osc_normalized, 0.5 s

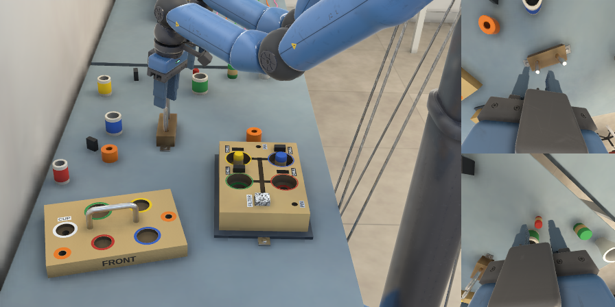R 438 -529 68, 7 -7 -100, -70 -71 0, 42. L 502 -212 121, 9 -5 -99, -49 -87 0, 36. Base. Camera 398 1070 827, -4 -83 -56, -100 2 4

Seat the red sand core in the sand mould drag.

[0.002, -0.001, -0.083, -0.018, 0.008, -0.001, 0.12, 0.004, -0.001, -0.160, 0.000, 0.000, -0.014, 0.23, 0.000, 0.000, 0.000]
